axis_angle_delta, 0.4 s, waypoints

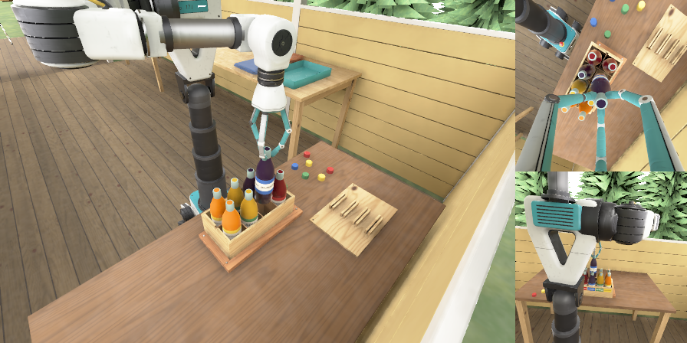R 509 -17 318, 0 0 -100, 99 13 0, 18, tips 0 -16 198, 13 8 199, -13 7 198. Base. Camera 937 -350 721, -62 44 -66, 57 82 2

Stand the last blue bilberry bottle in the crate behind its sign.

position: -0.1 0.1 -1.8; rotation: 0.56 -0.78 0.29 0.2; gripper: 0.3; thumb: 0.0 1.5 -0.5; index: -2.0 -1.3 -0.9; middle: 2.0 -1.1 -0.9
base: 0.0 0.0 0.0
